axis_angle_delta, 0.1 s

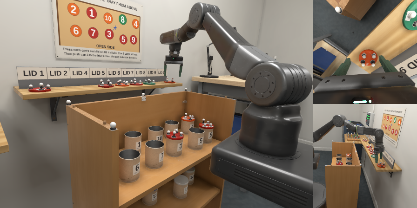R 720 -378 317, 12 -12 -99, 69 73 0, 88. Base. Camera -37 589 390, 66 -72 -22, -73 -68 4

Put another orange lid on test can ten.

position: 2.6 -1.1 0.1; rotation: 0.13 -0.61 0.78 0.6
base: 0.0 0.0 0.0
